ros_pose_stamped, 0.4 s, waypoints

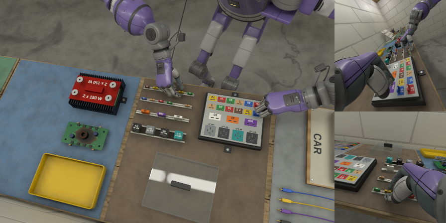R 473 11 24, -8 48 -87, 97 24 5, 6, tips 15 32 125, 15 62 125, 6 44 74, -10 40 66. L 424 287 86, 15 -32 -94, -61 72 -34, 0, tips 21 -44 81, 17 -46 124, 6 -43 74, -10 -40 66. Base. Camera 800 256 827, -27 -28 -92, -54 84 -9
right_pose: {position: {x: 0.4727, y: 0.0109, z: 0.0238}, orientation: {x: -0.591, y: -0.766, z: -0.174, w: 0.183}}
right_gripper: {position: 0.0064}
right_thumb: {thumb_x: 0.0150, thumb_y: 0.0317, thumb_z: 0.1247}
right_index: {index_x: 0.0154, index_y: 0.0623, index_z: 0.1254}
right_middle: {middle_x: 0.0058, middle_y: 0.0439, middle_z: 0.0740}
right_ring: {ring_x: -0.0101, ring_y: 0.0402, ring_z: 0.0658}
left_pose: {position: {x: 0.4238, y: 0.2871, z: 0.0856}, orientation: {x: -0.330, y: 0.927, z: -0.176, w: 0.017}}
left_gripper: {position: 0.0000}
left_thumb: {thumb_x: 0.0212, thumb_y: -0.0439, thumb_z: 0.0805}
left_index: {index_x: 0.0174, index_y: -0.0464, index_z: 0.1241}
left_middle: {middle_x: 0.0060, middle_y: -0.0435, middle_z: 0.0744}
left_ring: {ring_x: -0.0098, ring_y: -0.0402, ring_z: 0.0663}
base: {forward: 0.0000, left: 0.0000, turn_left: 0.000}

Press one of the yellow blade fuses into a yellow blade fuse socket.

right_pose: {position: {x: 0.4727, y: 0.0087, z: 0.0239}, orientation: {x: -0.591, y: -0.766, z: -0.174, w: 0.183}}
right_gripper: {position: 0.0059}
right_thumb: {thumb_x: 0.0150, thumb_y: 0.0316, thumb_z: 0.1247}
right_index: {index_x: 0.0153, index_y: 0.0622, index_z: 0.1254}
right_middle: {middle_x: 0.0057, middle_y: 0.0440, middle_z: 0.0742}
right_ring: {ring_x: -0.0100, ring_y: 0.0404, ring_z: 0.0650}
left_pose: {position: {x: 0.4237, y: 0.2870, z: 0.0855}, orientation: {x: -0.330, y: 0.927, z: -0.176, w: 0.017}}
left_thumb: {thumb_x: 0.0212, thumb_y: -0.0441, thumb_z: 0.0806}
left_index: {index_x: 0.0168, index_y: -0.0475, index_z: 0.1244}
left_middle: {middle_x: 0.0057, middle_y: -0.0434, middle_z: 0.0738}
left_ring: {ring_x: -0.0098, ring_y: -0.0402, ring_z: 0.0662}
base: {forward: -0.0002, left: 0.0000, turn_left: 0.000}
